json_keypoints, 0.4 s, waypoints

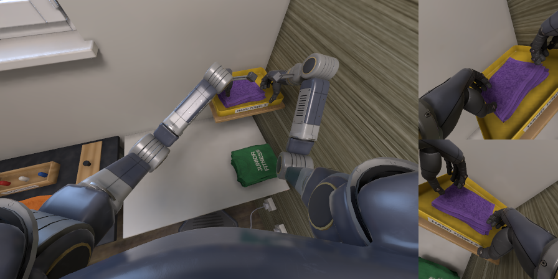R 570 -311 1198, 4 6 -100, 99 16 5, 64, tips 15 7 124, 21 87 125, 4 86 125, -12 87 121, -27 86 110. L 614 -148 1196, 17 -20 -96, -97 16 -20, 37, tips 15 -21 124, 21 -72 125, 4 -73 125, -12 -74 122, -28 -75 109. Base. Head -6 60. Camera 101 -9 1665, 49 -5 -87, -11 -99 0
{"right": {"points": [564.4, -318.2, 1317.5, 528.1, -317.4, 1195.5, 611.4, -304.2, 1200.1], "thumb": [14.6, 7.0, 124.3], "index": [20.5, 86.6, 125.3], "middle": [3.6, 86.3, 125.2], "ring": [-12.2, 87.0, 121.4], "little": [-27.0, 86.2, 110.0]}, "left": {"points": [594.0, -124.3, 1311.3, 586.7, -143.9, 1189.8, 641.7, -153.0, 1201.2], "thumb": [14.9, -20.9, 124.2], "index": [21.4, -72.5, 125.3], "middle": [4.0, -73.1, 124.8], "ring": [-12.3, -73.6, 121.6], "little": [-27.9, -75.1, 109.3]}, "base": [0.0, 0.0, 0.000], "head": [-0.106, 1.048]}

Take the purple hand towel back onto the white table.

{"right": {"points": [564.1, -317.9, 1317.4, 527.8, -317.2, 1195.4, 611.3, -304.0, 1200.1], "thumb": [14.7, 7.1, 124.3], "index": [20.9, 86.4, 125.4], "middle": [3.6, 86.2, 125.2], "ring": [-12.2, 87.1, 121.4], "little": [-27.6, 89.5, 108.9]}, "left": {"points": [581.5, -126.1, 1311.2, 575.5, -145.6, 1189.6, 630.8, -154.6, 1201.8], "thumb": [15.4, -20.5, 124.5], "index": [21.5, -72.7, 125.4], "middle": [4.1, -73.3, 124.9], "ring": [-12.3, -73.2, 121.5], "little": [-27.8, -75.3, 109.3]}}
